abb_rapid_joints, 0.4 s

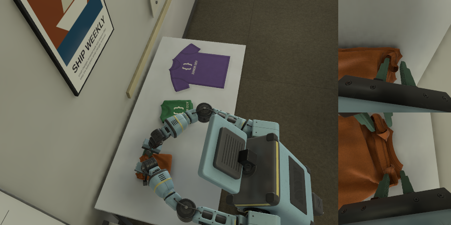R joints 129 23 -94 67 -96 61 -43, 742 -117 47, 43 22 -87, 90 -6 43, 28. L joints 129 0 -92 47 77 -70 -45, 746 6 47, 42 -8 -90, 90 -7 43, 28. Torso joints 246. Base. Camera 298 553 1638, 19 -52 -83, -98 -19 -10
T_ROB_R: MoveAbsJ [129.5,22.8,-93.9,66.9,-96.2,60.9,-42.7], vmax, fine, tool0;
T_ROB_R: g_MoveTo 27.8;
T_ROB_L: MoveAbsJ [128.7,0.5,-91.7,47.1,76.8,-69.8,-45.3], vmax, fine, tool0;
T_ROB_L: g_MoveTo 28.0;
Set_torso [245.6];
Set_base [0.0,0.0,0.0];

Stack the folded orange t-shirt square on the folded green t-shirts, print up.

T_ROB_R: MoveAbsJ [131.3,23.8,-93.0,68.3,-95.3,63.2,-42.7], vmax, fine, tool0;
T_ROB_L: MoveAbsJ [130.4,2.1,-90.5,49.7,77.2,-72.0,-44.8], vmax, fine, tool0;
